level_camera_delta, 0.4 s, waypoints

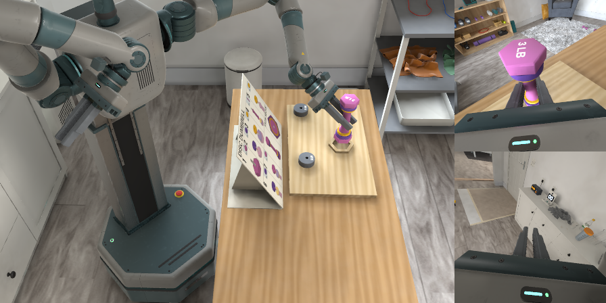R -430 754 787, -66 52 -55, -70 -16 69, 14. L 389 1152 1225, 69 56 -46, -56 0 -83, 27. Base. Camera 1290, -4 72 69, 100 5 0

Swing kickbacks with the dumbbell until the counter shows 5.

R498500500500500500500 L512419370500500500473 B500500500
